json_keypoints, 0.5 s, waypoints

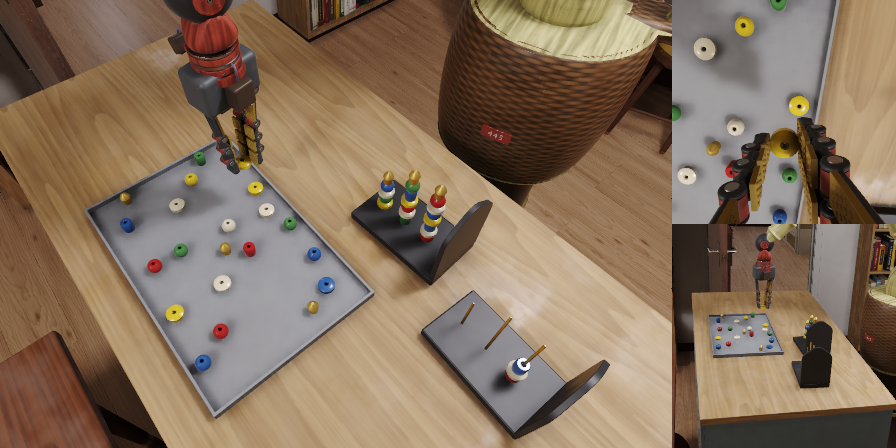R 594 -303 127, 0 -1 -100, -99 13 0, 25. Base. Camera 920 93 668, -46 -31 -83, -55 84 0
{"arm": {"points": [594.7, -301.9, 246.9, 616.5, -305.6, 126.8, 572.3, -300.0, 126.9]}, "base": [0.0, 0.0, 0.000]}

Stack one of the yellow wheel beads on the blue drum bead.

{"arm": {"points": [611.6, -113.4, 292.0, 631.6, -118.1, 172.0, 590.9, -109.1, 172.1]}, "base": [0.0, -0.2, 0.000]}
